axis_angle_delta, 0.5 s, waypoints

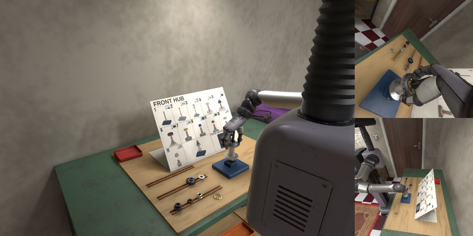R 397 -357 125, 0 0 -100, 34 94 0, 46, tips 13 10 105, 20 70 106, 5 67 105, -8 34 53. Base. Camera -15 343 549, 67 -65 -37, -70 -72 -1

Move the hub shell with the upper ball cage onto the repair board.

position: 0.0 0.0 7.8; rotation: -0.08 -0.97 -0.21 0.1; gripper: 3.1; thumb: 0.0 0.7 0.0; index: 0.0 -0.4 -0.1; middle: 0.0 -0.3 0.0; ring: 0.0 0.0 -0.2
base: 0.0 0.0 0.0
